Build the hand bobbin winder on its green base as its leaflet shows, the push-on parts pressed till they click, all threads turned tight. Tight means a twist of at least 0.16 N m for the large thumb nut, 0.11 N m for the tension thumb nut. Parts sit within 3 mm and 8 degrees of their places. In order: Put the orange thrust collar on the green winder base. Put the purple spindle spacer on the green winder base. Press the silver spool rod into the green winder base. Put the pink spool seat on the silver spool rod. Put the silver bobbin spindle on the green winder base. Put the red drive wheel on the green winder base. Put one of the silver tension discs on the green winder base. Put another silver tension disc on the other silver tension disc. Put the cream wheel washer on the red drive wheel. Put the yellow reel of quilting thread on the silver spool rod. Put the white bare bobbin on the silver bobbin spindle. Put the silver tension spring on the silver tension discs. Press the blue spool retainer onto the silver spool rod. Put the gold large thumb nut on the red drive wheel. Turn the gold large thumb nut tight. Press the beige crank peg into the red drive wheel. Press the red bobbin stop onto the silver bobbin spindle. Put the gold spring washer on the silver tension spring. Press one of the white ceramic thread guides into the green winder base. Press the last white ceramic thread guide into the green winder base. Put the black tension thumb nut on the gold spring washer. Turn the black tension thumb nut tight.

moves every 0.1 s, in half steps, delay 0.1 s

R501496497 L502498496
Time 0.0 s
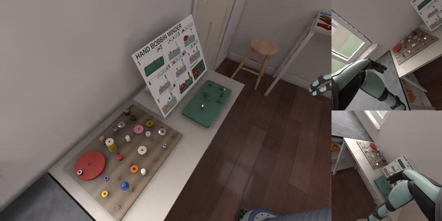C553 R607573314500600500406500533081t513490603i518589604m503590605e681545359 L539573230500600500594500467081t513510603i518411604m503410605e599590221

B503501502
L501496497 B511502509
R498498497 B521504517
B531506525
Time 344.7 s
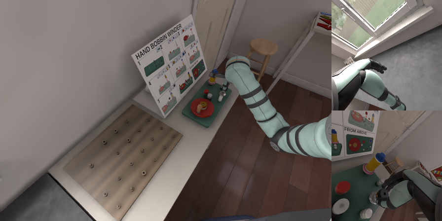C553 R573634383501600501535499593025t513520605i520558605m505558605e611622312 L472573170500600500600500507081t513510603i518411604m503410605e531590186

R503496498499402503500t499499500
R502496499499402503500i500501500m500501500
R502496499499402503500e561444506
R502496499499404503500
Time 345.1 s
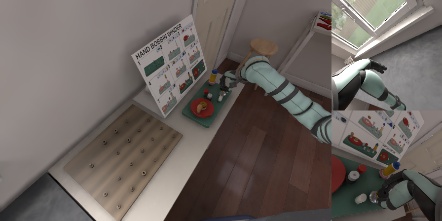C553 R573634383502600500463501593026t513520605i520558605m505558605e635607314 L472573170500600500600500507081t513510603i518411604m503410605e531590186

R503494498499404503500e523456524
R504494500499404503500
R503494501498404504500e488472544
R500496500499404503500
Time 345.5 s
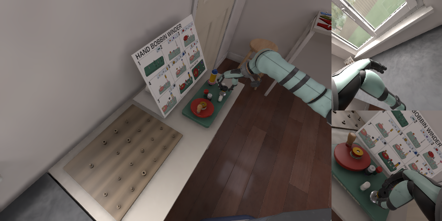C553 R573634382501600500410501544027t513519605i520559605m505559605e641597319 L472573170500600500600500507081t513510603i518411604m503410605e531590186

R500496500499404503500
R500494500498404501500
R499494498498404501500
R501494497500404500500e438474561
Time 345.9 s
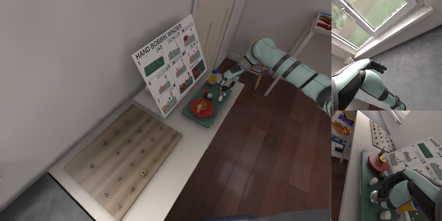C553 R573634383500600500404500472027t513519605i520559605m505559605e634591331 L472573170500600500600500507081t513510603i518411604m503410605e531590186

R502494499500406500500
R500494500500422500500
R500494500500442500500
R502496499500468500500
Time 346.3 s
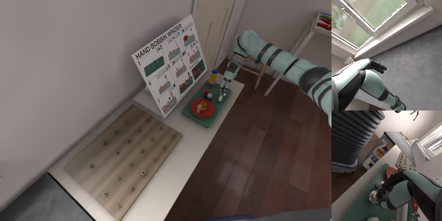C553 R573634383500600500443500418027t513519605i520559605m505559605e622585342 L472573170500600500600500507081t513510603i518411604m503410605e531590186

hold
hold
hold
hold
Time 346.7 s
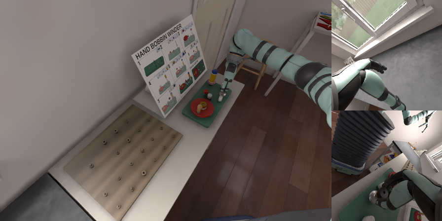C553 R573634383500600500455500411027t513519605i520559605m505559605e619583344 L472573170500600500600500507081t513510603i518411604m503410605e531590186

R501496497500502500500t500505500i500495500m500496500
R502496496500504500500
R503496498500508500500t500503499i500499500m501500500
R502496499500514500500t501509498i499497499m500498499
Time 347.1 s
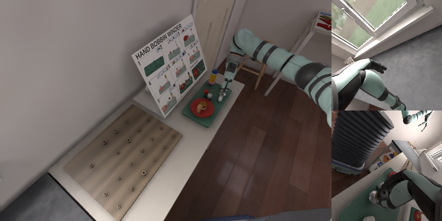C553 R573634383500600500453500412021t512522605i520556606m505556605e619584344 L472573170500600500600500507081t513510603i518411604m503410605e531590186

R501496497500530500500t502517495i499493498m500494498
R501496497500550500500t502521493i499490497m499491497
R502496496500574500500
R502496496501594502500t503520493i498490497m500492497e556540442
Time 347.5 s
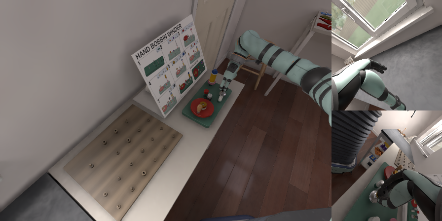C553 R573634383501600499429500430018t512525604i521555605m505555604e624585341 L472573171500600500600500507081t513510603i518411604m503410605e531590186

R502496496501602502500
R501496497500602500500t504518494i498491497m500493497
R501496497500602500500t503516495i499492498m500494498e543528435
R501498497503604501500t503515495i499493498m500495498
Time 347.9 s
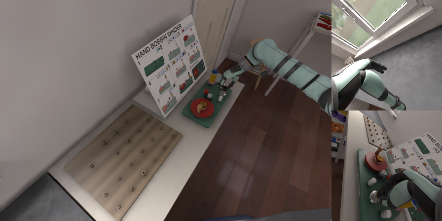C553 R573634383501600499400501500018t512524604i520555605m505554604e636592328 L472573170500600500600500507081t513510603i518411604m503410605e531590186

R501498497503602501500t503513496i499494498m500496499e524526446
R501496497501602502500t503512497e508530458
R499496498501602502500t503511497i499494499m500496499e489540469
R499498498501602502500t503512497
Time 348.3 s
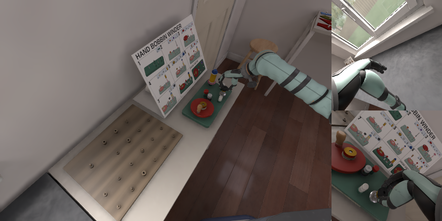C553 R573634383500600499429501571018t512524604i520555605m505555605e642598317 L472573170500600500600500507081t513510603i518411604m503410605e531590186

R499498498500604500500e450554494
R499496498502604499500t503511497i499495498
R500496500502604499500t502510498i499496499m500497499e402568506
R500496500501604497500t502508498i499497499m500498499
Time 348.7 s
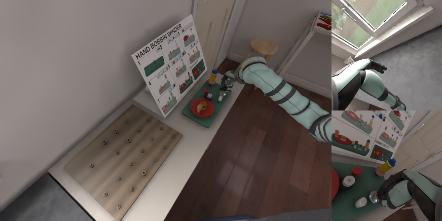C553 R573634382499600500501500600019t512524604i520555605m506555605e632609315 L472573170500600500600500507081t513510603i518411604m503410605e531590186

R500496500501604497500
R500496500501600497500t503508498
R499496498500584496500t504510498
R499496498500562496500t504512497i499497499e365512491
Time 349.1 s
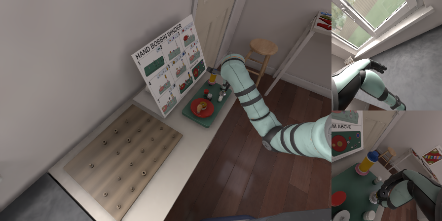C553 R573633383498600500570501572019t512523605i520554605m506555604e600624313 L472574170500600500600500507081t513510603i518411604m503410605e531590186

R501496497500534496500t504514497i499496499m499496499
hold
Ri499494498m500495498
Rt503510497i499495499m500496499
